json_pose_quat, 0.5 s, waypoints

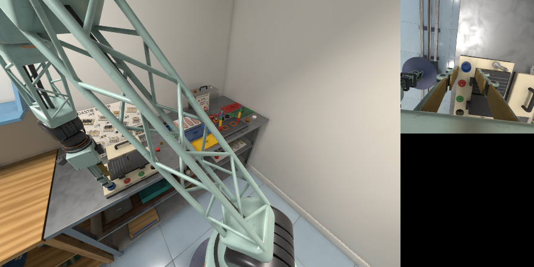R 636 340 126, 1 0 -100, 100 -1 1, 58. Base. Camera 49 162 743, 63 -44 -64, -57 -82 0
{"arm": {"position": [0.636, 0.340, 0.126], "rotation": [0.002, 0.711, 0.703, 0.002], "gripper": 0.058}, "base": [0.000, 0.000, 0.000]}

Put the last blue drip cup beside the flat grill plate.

{"arm": {"position": [0.704, 0.242, 0.177], "rotation": [0.001, 0.711, 0.703, 0.000], "gripper": 0.059}}
